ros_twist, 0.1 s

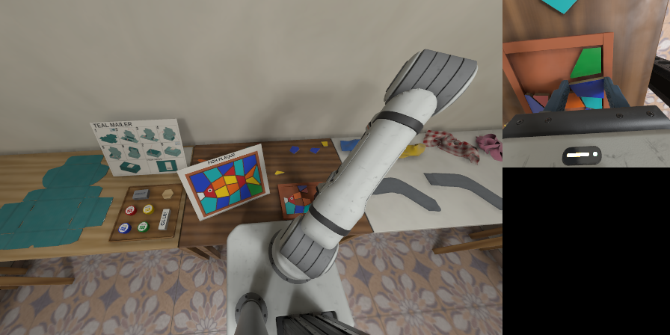R 274 -202 53, 0 0 -100, -100 1 0, 56. Base. Camera -5 145 820, 56 -4 -83, -8 -100 0

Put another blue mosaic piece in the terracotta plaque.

twist: {linear: {x: 0.002, y: -0.001, z: -0.021}, angular: {x: 0.00, y: 0.00, z: -0.05}}
gripper: {position: 0.052}
cmd_vel: {linear: {x: 0.000, y: 0.000}, angular: {z: 0.00}}
